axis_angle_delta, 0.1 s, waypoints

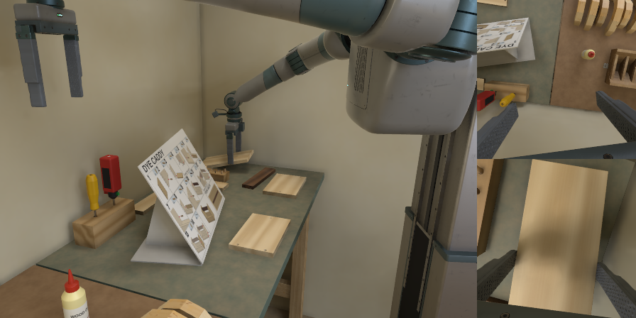R 458 -773 63, -1 -7 -100, -17 -98 7, 128. L 737 90 442, 0 0 -100, 0 100 0, 128. Base. Camera 318 790 538, 7 -95 -30, -100 -8 0

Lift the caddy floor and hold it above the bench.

right position: 0.0 0.0 1.2; rotation: 0.01 -0.11 0.99 0.2
left position: 0.0 0.0 0.0; rotation: -0.81 -0.56 -0.18 0.1
base: 0.0 0.0 0.0
